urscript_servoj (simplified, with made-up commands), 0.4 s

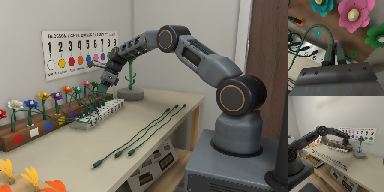R joints 25 53 57 29 58 -74, 676 -198 82, 38 28 -88, 59 -81 0, 10. Torso joints 391. Base. Camera 51 790 366, 37 -89 -25, -92 -38 0
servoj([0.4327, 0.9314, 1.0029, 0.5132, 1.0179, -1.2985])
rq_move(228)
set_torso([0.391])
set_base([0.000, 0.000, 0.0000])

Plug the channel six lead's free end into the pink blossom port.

servoj([0.4328, 0.9472, 1.0076, 0.5160, 1.0028, -1.3076])
rq_move(255)
